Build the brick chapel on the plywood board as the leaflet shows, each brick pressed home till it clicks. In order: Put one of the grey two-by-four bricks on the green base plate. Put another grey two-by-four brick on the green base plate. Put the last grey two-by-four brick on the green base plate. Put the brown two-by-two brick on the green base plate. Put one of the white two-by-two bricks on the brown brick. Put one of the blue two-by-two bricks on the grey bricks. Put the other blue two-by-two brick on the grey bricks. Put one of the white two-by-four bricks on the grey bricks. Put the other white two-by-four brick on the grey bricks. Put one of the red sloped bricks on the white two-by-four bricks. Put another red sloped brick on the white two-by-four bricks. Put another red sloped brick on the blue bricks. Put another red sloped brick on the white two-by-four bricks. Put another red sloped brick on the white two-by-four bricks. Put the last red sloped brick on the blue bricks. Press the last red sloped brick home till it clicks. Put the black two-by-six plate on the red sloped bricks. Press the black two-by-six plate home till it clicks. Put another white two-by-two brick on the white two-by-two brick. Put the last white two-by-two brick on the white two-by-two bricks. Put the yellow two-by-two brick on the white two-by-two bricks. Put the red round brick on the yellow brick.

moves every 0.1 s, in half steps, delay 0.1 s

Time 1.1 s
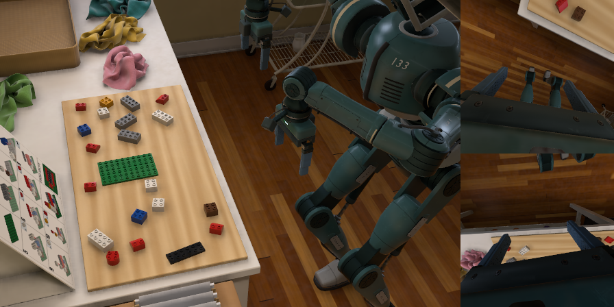C541 R526743639499600500540500408110e562676705 L545749538500600501460499592110e607711500

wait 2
R499498504500502500500
R496496511498504500500
R492494517498506502500
R491492522498508502500e515500516
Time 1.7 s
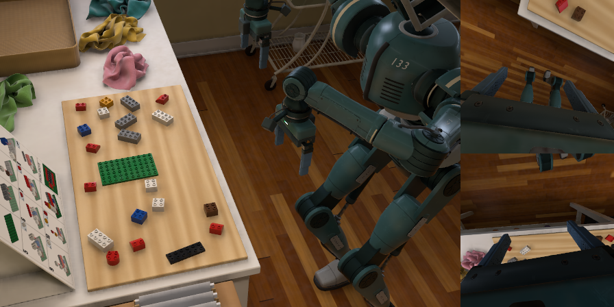C541 R526742641499600499538499408110e562677706 L545749538500600501460499592110e607711500

R488488528496510503500e519500519
R487488534496512503500e522506527
R488488540496514503500e523510531
R486488544494516503500e525514535
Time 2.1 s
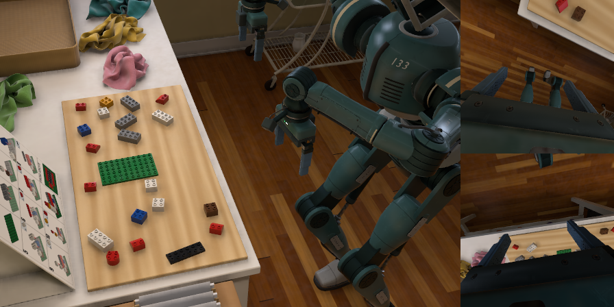C541 R523740646497600497532498405110e566677711 L545749538500600501460499592110e607711500

R487488548492518503500e528518538
R489490550492518503500e530522540
R492492552490518501500e530526542
R492496554490518499500e530532542
